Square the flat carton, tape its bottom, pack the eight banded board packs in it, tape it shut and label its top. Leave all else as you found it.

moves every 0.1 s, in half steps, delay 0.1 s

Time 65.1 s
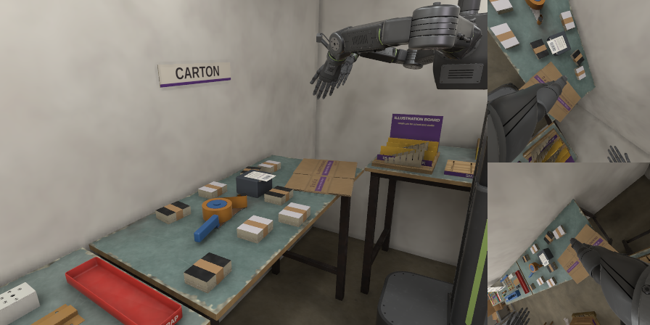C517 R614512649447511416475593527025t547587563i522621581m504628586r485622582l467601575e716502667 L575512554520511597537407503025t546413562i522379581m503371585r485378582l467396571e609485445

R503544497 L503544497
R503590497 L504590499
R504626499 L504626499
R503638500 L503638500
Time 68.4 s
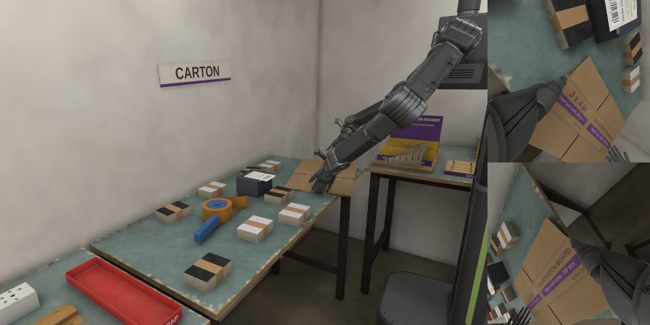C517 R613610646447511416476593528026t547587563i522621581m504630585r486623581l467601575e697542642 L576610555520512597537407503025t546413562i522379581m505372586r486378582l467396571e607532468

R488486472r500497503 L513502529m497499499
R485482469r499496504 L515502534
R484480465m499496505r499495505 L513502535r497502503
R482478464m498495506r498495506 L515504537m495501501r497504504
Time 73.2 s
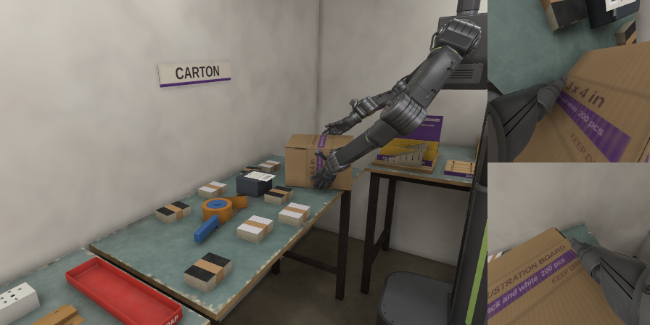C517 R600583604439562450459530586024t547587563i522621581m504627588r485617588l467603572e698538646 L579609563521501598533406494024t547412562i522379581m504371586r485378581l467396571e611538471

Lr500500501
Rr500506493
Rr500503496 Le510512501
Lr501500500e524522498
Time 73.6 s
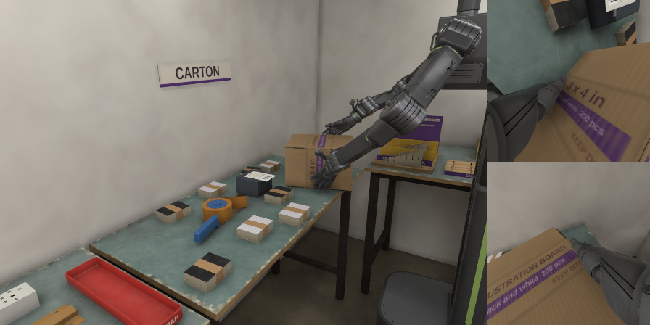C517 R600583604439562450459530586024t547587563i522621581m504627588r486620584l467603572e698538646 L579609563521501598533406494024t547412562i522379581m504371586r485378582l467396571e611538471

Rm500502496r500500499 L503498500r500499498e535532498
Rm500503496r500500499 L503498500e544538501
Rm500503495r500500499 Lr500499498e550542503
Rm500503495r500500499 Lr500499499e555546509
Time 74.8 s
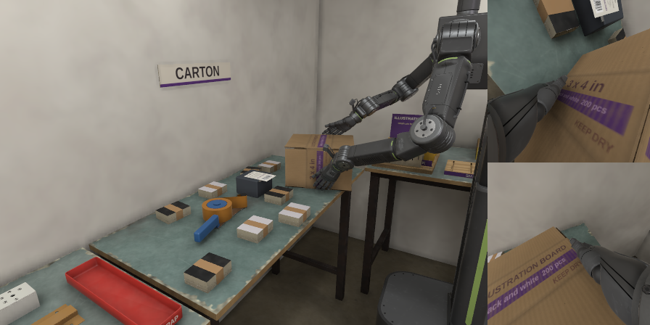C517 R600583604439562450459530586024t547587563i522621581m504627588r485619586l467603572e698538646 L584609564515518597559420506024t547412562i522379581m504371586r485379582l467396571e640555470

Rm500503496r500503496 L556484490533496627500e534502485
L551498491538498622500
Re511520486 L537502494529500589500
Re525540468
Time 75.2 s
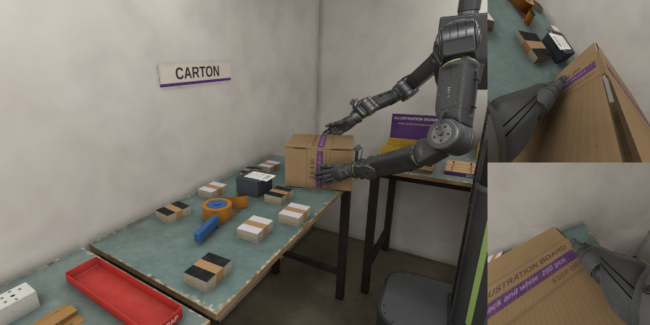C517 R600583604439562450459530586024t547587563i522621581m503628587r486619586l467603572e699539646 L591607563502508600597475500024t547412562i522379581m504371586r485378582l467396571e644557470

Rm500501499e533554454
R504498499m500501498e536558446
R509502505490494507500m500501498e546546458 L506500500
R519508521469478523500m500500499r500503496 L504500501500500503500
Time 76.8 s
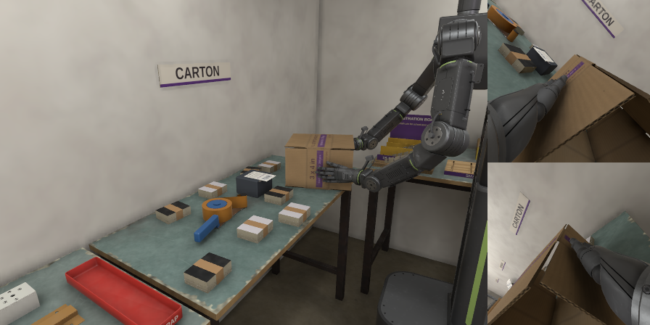C517 R608600611444503417417507556026t547587563i523621581m505631584r487623581l467603572e705549637 L594608565501503600600492499026t547412562i522378579m503369582r485377580l467396571e645559474

R491436489490500473500i500499501m498501496r497500500 L502436513492506473500m501503504r500501502
R489408492484500459500m499499500r498499501 L499408513489508459500
R486392495479500449500i501498502m500498503r498498502 L497390514485510449500i501503504m501504506
R483386497475502440500i501497503m501497505r498498501 L495380514482512441500m501505506r500502503e594518518
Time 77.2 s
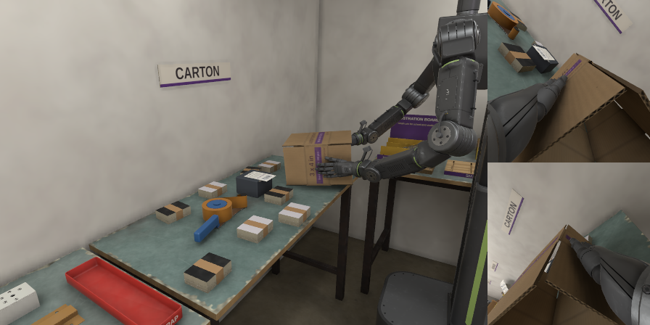C517 R606591611443507418421523557028t547587563i522623579m503632580r485625577l466604570e712543645 L593599567502508600597476500027t547412562i522377577m503368581r485376580l467396571e652557468

R477388500473502433500i501497504m501497506r498496503 L489378514478514434500i501504505m501506507e569526550
R470398502470502427500m501496506l501498503 L480388515475514428500t500501501m501507508e497522552
R465412505469504423500m501495507r499495505 L472400517472512423500i501505507m501507509e424512547
R461432506466504420500i501496504r499495506l501497504 L466420520469512420500i501506507m501508509r500503504
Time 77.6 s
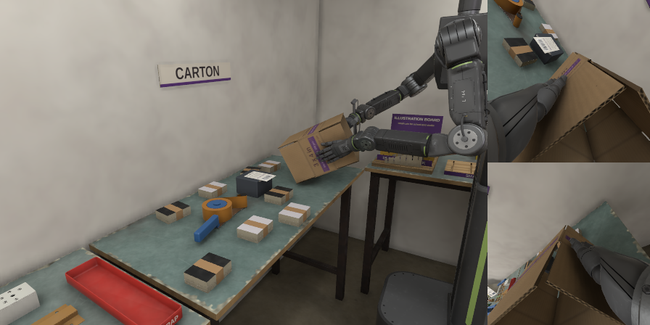C517 R602574614444517419440558554027t547587563i522622580m503632581r485625576l466605569e706526657 L591581569512518598581441501027t547412562i522376577m504368581r485377580l467396571e658561476

R459452508465504419500m500495507r499495506 L462438525469512420500t499500501i501506508m501509510r500504504e339482537
R462474508463504423500i501497503r499495506 L461460526470512421500t499500501i501506507m500510510r500503503e321458527
R463492506462502427500i501497503r499495506 L462480528470512424500t500500501i501506507e321438525
R466512506462502433500m500494506r499494507l500497504 L462500528470512430500m500510510r500502502e342432534
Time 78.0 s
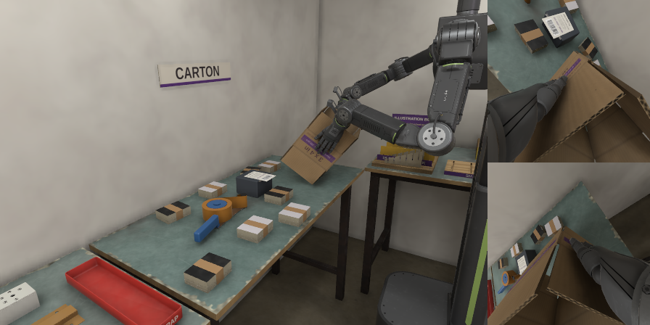C517 R596569618450528418477587544026t547587563i523620582m504631583r485624578l467605570e692512659 L584572573526526593547413511026t546413563i523377579m504370584r485379582l467396571e631556480

R468528505464502440500m499493507 L464514529473512435500t501500500e365432545
R472540503468504447500i500498502m500494506r499494507 L468526527478510442500e389436549
R476546499471504455500r499494507l500496504 L475532526481508451500t501501500i500506507r500501500e412442548
R484538493478502471500i499499502m500494506r499494507 L485528519488504466500t501501500i500507507e440456536
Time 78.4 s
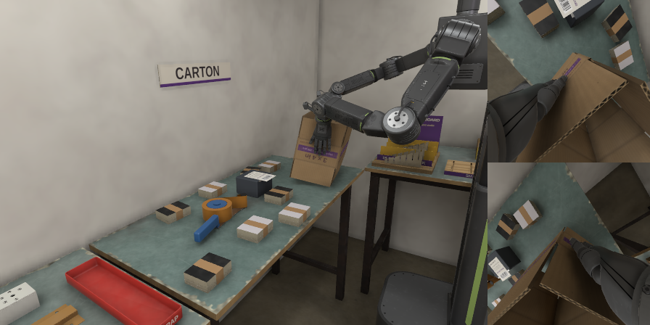C517 R591574622458531415510595529025t547587563i523619583m503630584r485623579l467604571e678514652 L578575576540529587515404525026t547413562i523378579m504370584r485380583l467396571e611546486

R494526489483502486500r499494507 L493520510t500501500m500510510e465472519
R506514497i499500501m500494506r500494507l500496503 L497510494t500500501e479478499
R517506508i499499501m500494507r500493508l500497502 L494504480i500508508m500510510r500499500e483476481
R535484506496502507500i500501499m500494507l500498502 L485482478509500503500i500508507m500508508r500498499e478466468
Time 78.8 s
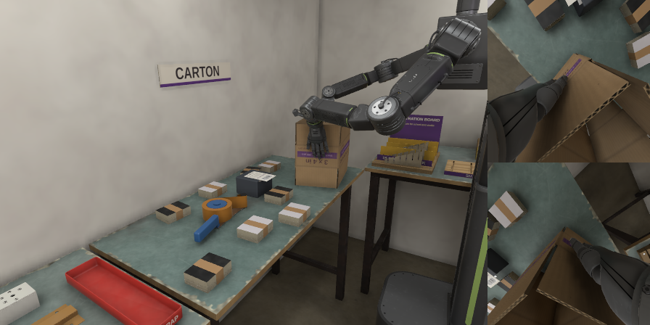C517 R590578623460530413520595524023t547587563i523619584m504627587r485621582l467601574e674516649 L576579576544530584506405531023t547413562i523381582m504373588r485380583l467396571e606540487

R557454499500500511500i500502497l500501499 L480454478511500508500i500505505r500499500e472452457
R562416493506500520500i500502497m500498502l500503498 L488416478513500518500i500501501m500504504r500499499e468434438
R555384492510500527500m500501499r500504496 L507386476515500522500i500494495m499501501e469418426
R541372492512500528500m500503497r501506494l500502498 L517374477515502525500i500493494m500496496e476420430
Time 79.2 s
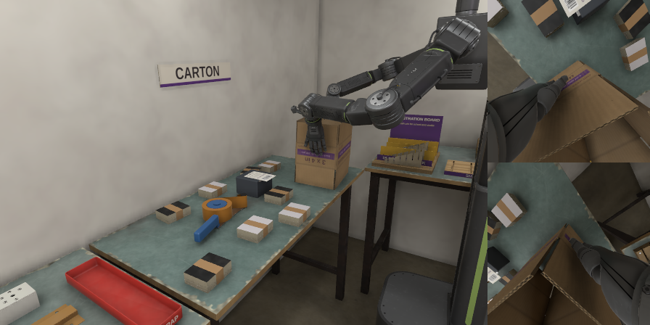C517 R597571624458529414514596525022t547587563i522620582m504623592r485615588l467602573e688511658 L573570573542528586512404526017t547413563i523386588m504380594r485378582l467396571e601531477

R528376491509498525500m500505495 L519380483513502524500i500495495m500493494
R515412493506498517500m500504496 L513414490m500493493
R507452496r500501499 L507454496506500508500
L503482500
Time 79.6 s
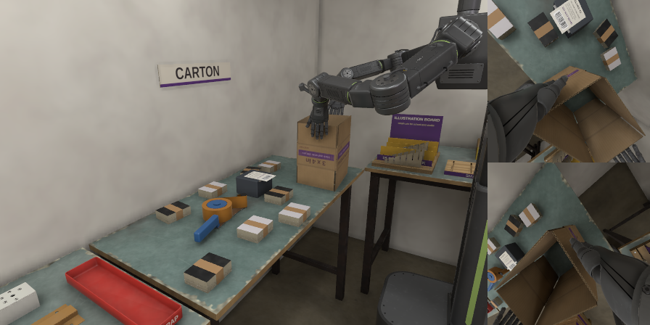C517 R601553623454528416501595531025t547587563i522620581m504629586r485621583l467603571e695503663 L575553570539528588524405520024t547413563i523380582m504373588r485378581l467396571e600522470

Lm500501500
Rm500500499 Lm500501500
Lm500497496
R504498499
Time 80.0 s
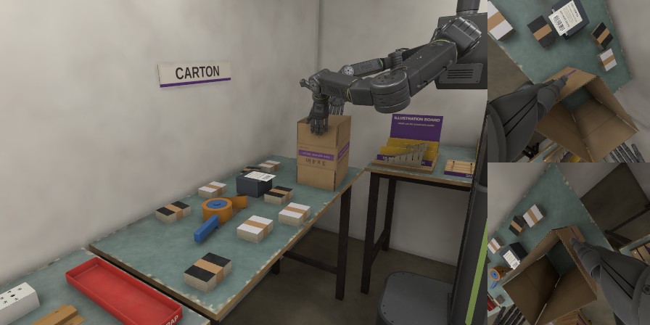C517 R601552623454528416501595531025t547587563i522620581m504629586r485622582l467603571e696503663 L575552571539527588524405519022t547413563i523380582m504376592r485378581l467396571e600522469

R504498499 L503498500500502500500m500495494
R504496493500504500500 L499496504500506500500
R507494484500510500500m500500501 L496494510500510500500
R501492473 L502492518
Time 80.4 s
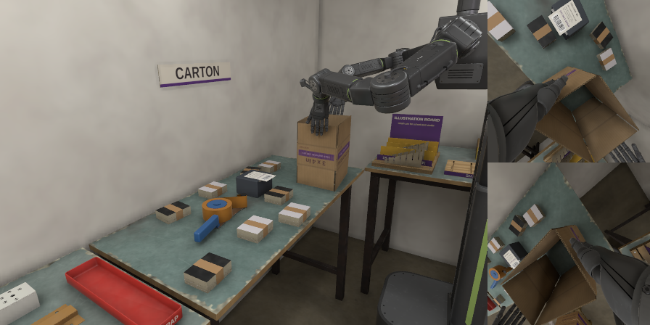C517 R601551623453528416501595531025t547587563i522620581m504629585r485622582l467603571e696503663 L575551571541527587525405518023t547413563i523380582m503374589r485378581l467396571e599522470

R492490465 L512492528500506500500
R484494456 L522494538
R478500454m500500499 L525498543
R476506452i500499501m500501499 L528506546m500498497
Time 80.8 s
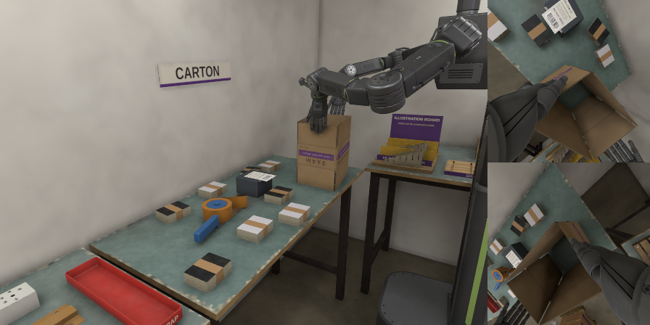C517 R600550617450528418502595531026t547587563i523621580m504630585r485622582l467603571e693503663 L577551575544528586525405518024t547413563i523380582m503373588r485378581l467396571e598523475

R475514451i500499501 L529512548m501499498
R476522450499500501500m499497503 L531522549m501500499r500501502
R476530452i499497504m499497504 L529530548
R478538457i499499502m497495506 L525538543m502503502
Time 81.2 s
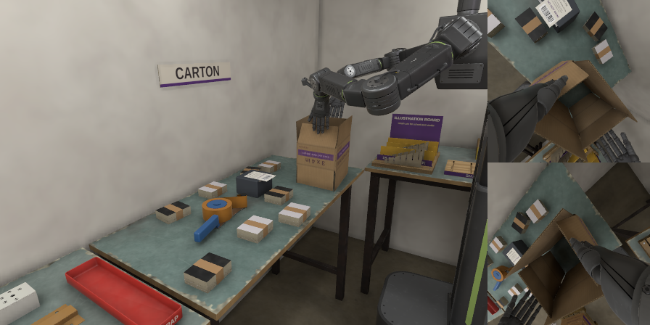C517 R596552610450529418502595532028t547587563i523622579m506634579r485622582l467603571e687504660 L581552582543529585526405519025t547413563i523380582m503370584r485377580l467396571e597526481

R482544461i499499502m497495506 L522544538m501501500
R485548466i499500500m496495507 L519546529m500501500r500499499
R488546475m497493508 L517544522m499504502
R494542480m498492509 L514542517m498504502
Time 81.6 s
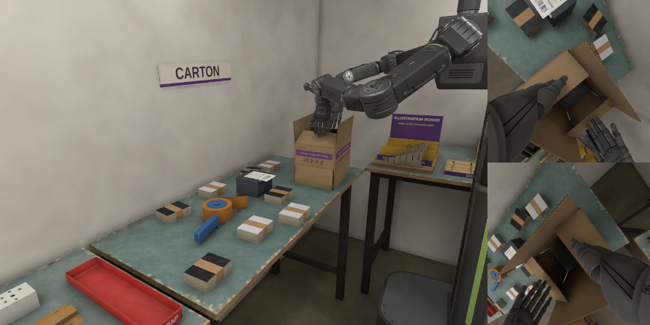C517 R593559605450530418502594533028t547587563i522620582m503634579r485622582l467603571e683507657 L583559588543529585526405519025t547413563i523380582m506369584r485378582l467396571e598529485

R496538487i501500500m499491510 L510532513m497503501
R498526490m500493507 L506484506m497501499
Rm500493506 L503428500m497500499
Rm500496504 L495390485m497499498e474452486
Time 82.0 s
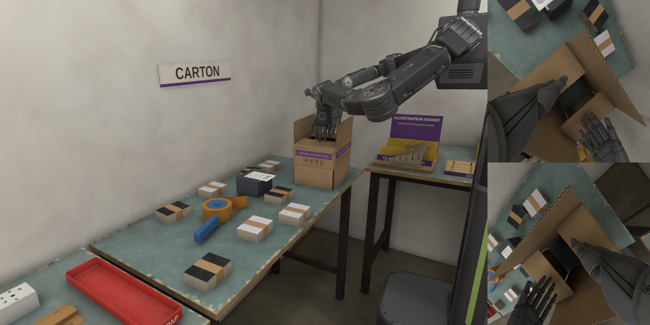C517 R592564603450529418502595532022t547587563i523620582m503624590r485622582l467603571e682510656 L584561590543528586526405518024t547413563i523380582m505373584r485377581l467396571e598530486

Rm500499501 L484380465m498500500e468432469
Rm501504497r500501499 L469390437e472416445
Rm501505496 L456406416m501500502e485420432
Rm501505495 L463436429m501500503
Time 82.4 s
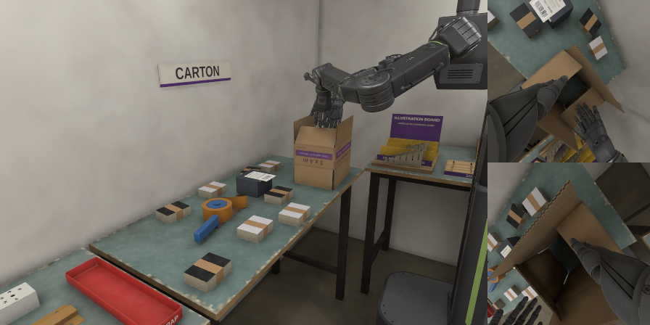C517 R592564602450528418502595531021t547587563i523620582m503621592r486622582l467603571e682511656 L581543584543528586525405518024t547413563i523380582m502372584r485377581l467396571e594518478

Rm501505495r499501499 L478466457m501500502
Rm501506495 Lm501501502
Rm500507494 Lm501499500
hold
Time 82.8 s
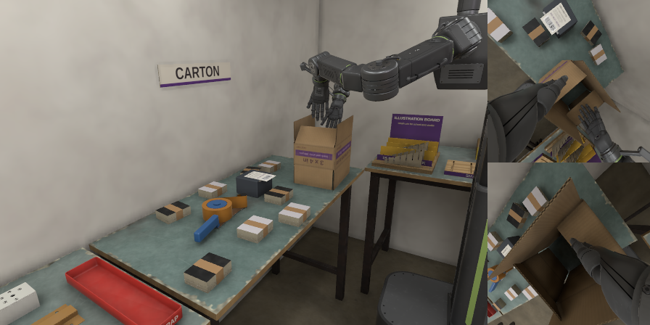C517 R592564602450528418502595531022t547587563i523620582m504624591r485623581l467603571e682511656 L577537576543527586525405517024t547413563i523380582m504372586r485377581l467396571e594514474

Rm500507492
Rm500507492 Lm500500499
Rm500507491 Lm500499498
Rm500506492
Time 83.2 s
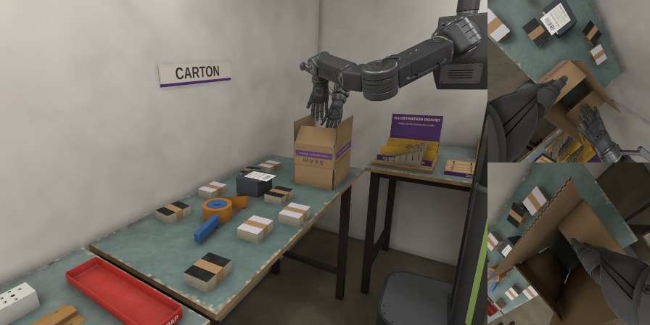C517 R591564602450527418502595531024t547587563i523620582m504628587r485623581l467603571e682511656 L577537576544527586525405517024t547413563i523380582m504371586r485377581l467396571e594514474

Rm500505493 Lm500499498
Rm500506492
Rm500505493
Rm500506492
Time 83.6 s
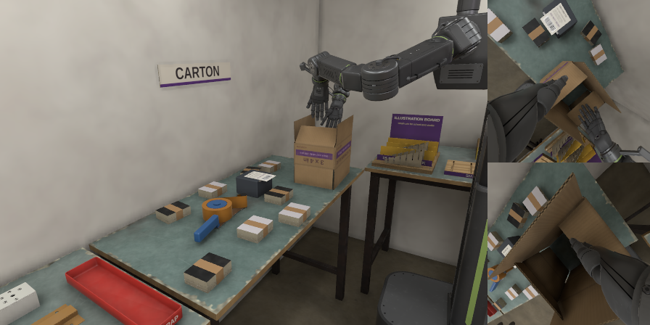C517 R591564602450527418502595531025t547587563i523620582m504630585r485623581l467603571e682511656 L577537576544527586525405517024t547413563i523380582m504373588r485377581l467396571e594514474

Rm499505492
hold
hold
Rm499502495
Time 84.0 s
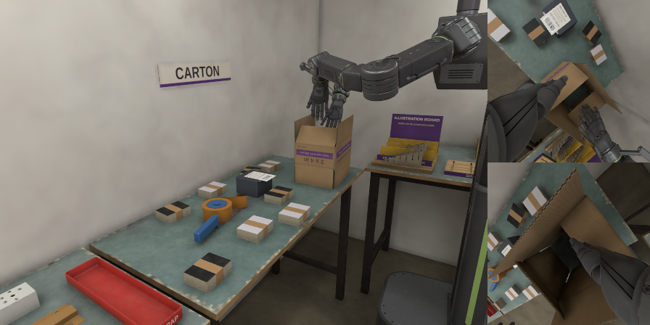C517 R591565602450527418502595531026t547587563i523620582m504632583r485623581l467603571e682511656 L577537576544527586525405517024t547413563i523380582m504373588r485377581l467396571e594514474

Rm499502496 L507496501501500499500
Rm499502496 L513492507506500494500
Rm499501496 L523482517511502488500e497498506
Rm499501497 L534470528519504480500e496498507
Rm499501496 L545456537528504471500e495496509
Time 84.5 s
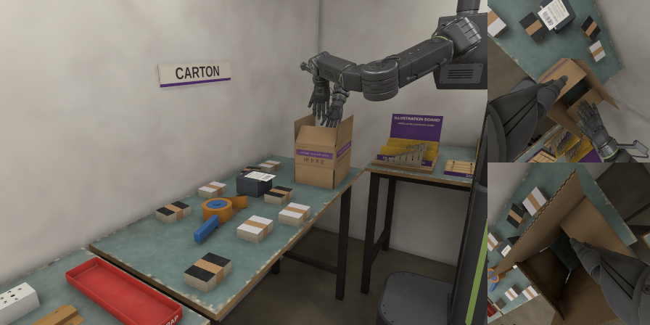C517 R592565602450528418502595531026t547587563i523620582m504631584r485623581l467603571e682511656 L580534579546520587520403512024t547413563i523380582m504373588r485377581l467396571e594514474

L552442544536504463500e495498511
R503500500m499502494 L555424550543502453500e495496511
Rm499501496 L552410553547498443500e493494513
Rm499501498 L543396553548492433500e493494513
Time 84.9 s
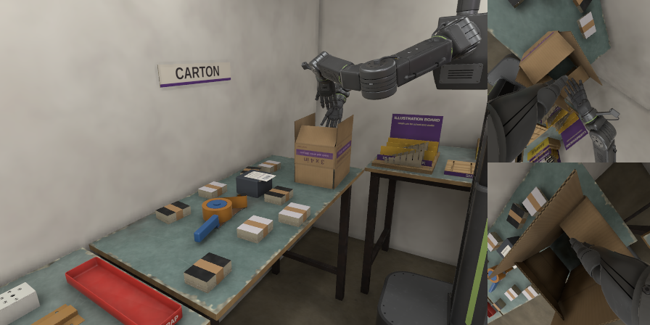C517 R591565602450528418502595531026t547587563i523620582m504631581r485623581l467603571e682511656 L588522587548489587495401490023t547413563i523380582m504373589r485377581l467396571e593513476

Rm499501499 L529388550548484424500e493496516
Rm499501500 L509386548545476416500e493496516
Rm499501501 L484392546541468409500e493496516
L463408542529462400500e492494517
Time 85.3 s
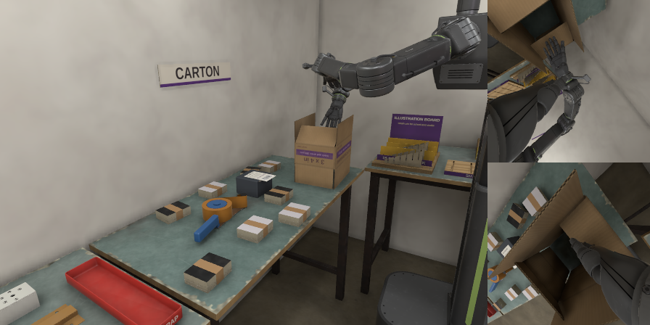C517 R592565603450528418502595531026t547587563i523620582m504631582r485623581l467603571e682511656 L590503595523449583456418462023t547413563i523380582m504373589r485377581l467396571e591512478

Rm499500501 L441430538518458392500e492492517
L428460534504458387500e490488519
Rm499500501 L423494531491456383500e490486519
L416534530477454380500e490488521
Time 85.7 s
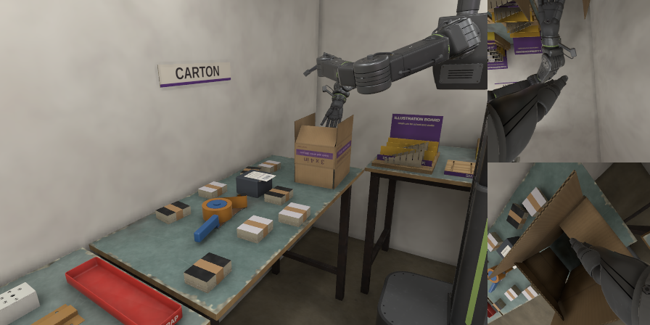C517 R592565603450528418502595531026t547587563i523620582m504630583r485623581l467603571e682511656 L577494601469446579428459444023t547413563i523380582m504373589r485377581l467396571e590510480

Rm499499501 L407578530461448379500e489490531
Rm499499501 L401624527444442382500e488494544
L411660520429442384500e487498557
L439680503417448387500e488500564
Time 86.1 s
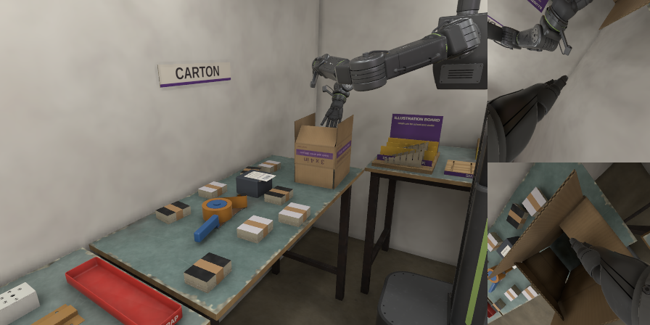C517 R592565603450528418502595531025t547587563i523620582m503629585r485623581l467603571e682511656 L559512606427502568432490427023t547413563i523380582m504373589r485377581l467396571e588509486

Rm500499501 L480678483412458387500e490498562
Rm500499501 L518660461417468387500e493500557
Rm500499502 L544630445427474388500
Rm500499502 L555598437440474392500
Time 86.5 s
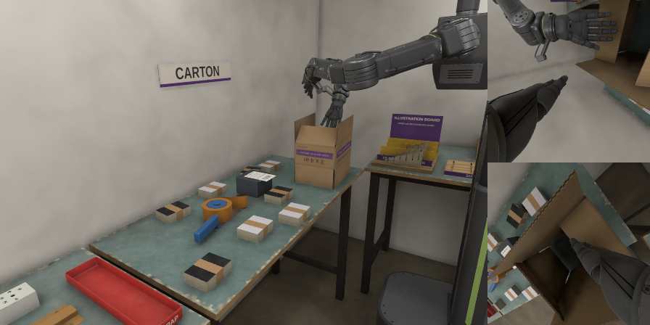C517 R592565603450528418502595531025t547587563i523620582m503628586r485623581l467603571e682511656 L558542600440572535444494417024t547413563i523380582m504373589r485377581l467396571e587509494

Rm500500501 L560566438450476402500
Rm500500499 L556542442459478413500
Rm501500500 L549522452468480427500e499498513
Rm500501498 L539512465476486444500e499496510
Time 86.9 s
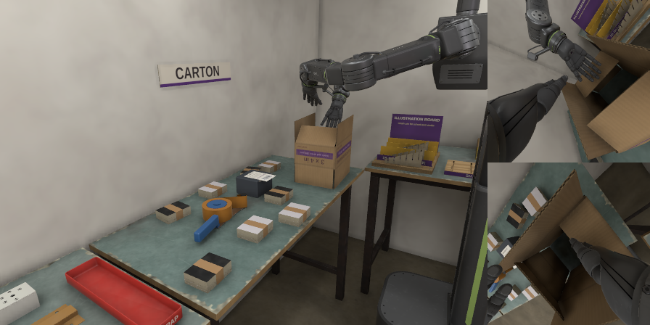C517 R592565603450528418502595531024t547587563i523620582m504627588r485623581l467603571e682511656 L569552590483598508454499411024t547413563i523380582m504373589r485377581l467396571e587509497

Rm500502497 L528504477484490462500
Rm500503496 L518500487
Rm500503495 L508498494496498490500
Rm500503495
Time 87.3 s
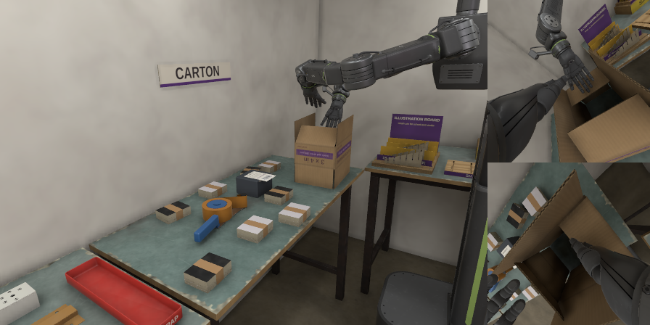C517 R592565603450528418502595531024t547587563i523620582m504626589r485623581l467603571e682511656 L573553587500600500457500409024t547413563i523380582m504373589r485377581l467396571e587509497

Rm500503494
hold
Rm500503494
Rm500501497
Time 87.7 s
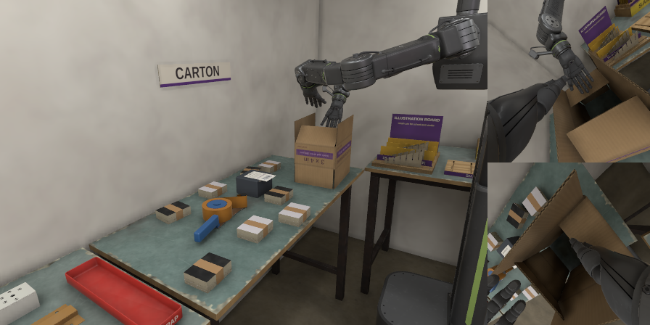C517 R592565602450527418502595531024t547587563i523620582m504627586r485623581l467603571e682511656 L572553587500600500457500410024t547413563i523380582m504373589r485377581l467396571e587509497

Rm500503496 Lm500499499
Rm500503497 Lt504502500i499500500m500499498
Rm500504496 Lt521520509i498503503m500503502r501502502
Rm500503497 Lt524548523i497507506m499507503r502504503l502500500
Lt504576533i496509507m499510501r503508505l504499499
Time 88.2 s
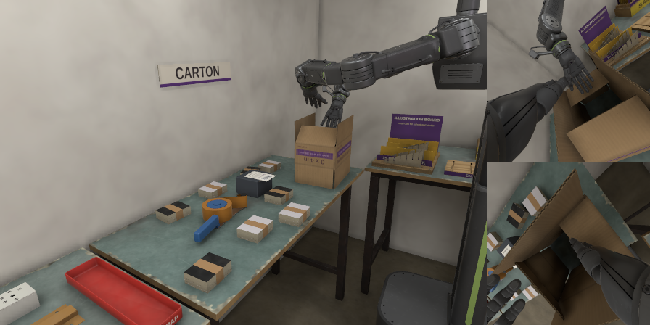C517 R592565602450527418502595531024t547587563i523620582m504628585r485623581l467603571e682511656 L572553587500600500457500410037t565430571i521383585m504377592r486379583l467396571e587509497

Rm499503498 Lt466589525i497507505m500515501r503508504l506498499
Lt447576506m500505497r502505502l506499499
Lt454545494m500502498r502503501l504499499
Rm499501499 Lt474522490m500500498r501502501
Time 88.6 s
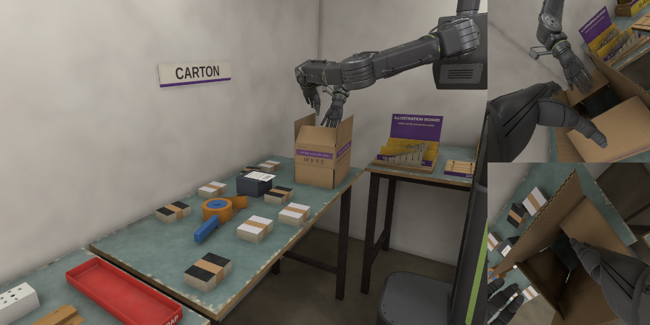C517 R592565602450527418502595531024t547587563i523620582m504628586r485623581l467603571e682511656 L572553587500600500457500410080t523523595i518390589m503388591r489387587l473396571e587509497

Rm500502498 Lt493509494
Lt497504497
Lt497501498
Rm499503497 L507522510t497500499
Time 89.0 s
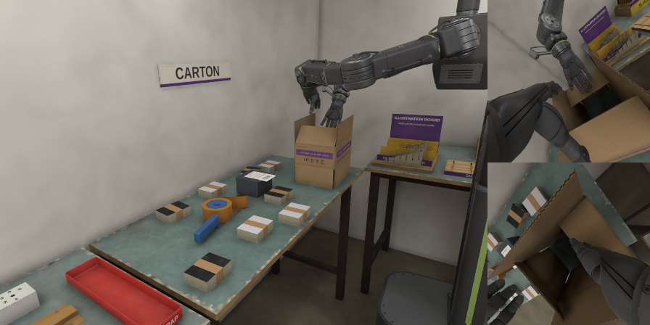C517 R592565603450528418502595531024t547587563i523620582m504628587r485623581l467603571e682511656 L572553587500600500457500410080t514531589i518390589m503389591r490389588l474394569e587509497

Rm499503496 L513554527500502500500
Rm499504496 L519580541499506501500
L524594548499508501500t501500500
Rm499504496 L526598550
